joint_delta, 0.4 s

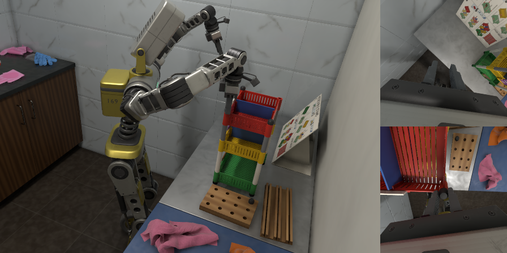R joints 137 43 -111 95 -56 100 55, 410 -207 383, 1 0 -100, -11 -99 0, 22. L joints 134 65 -90 104 100 -108 -130, 407 331 443, 41 8 -91, 18 -98 0, 30. Torso joints 472. Base. Camera 230 -1265 936, 3 85 -52, 100 1 9

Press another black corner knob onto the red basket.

R488505495514492486504490 L499498499497499501499500 B500500500
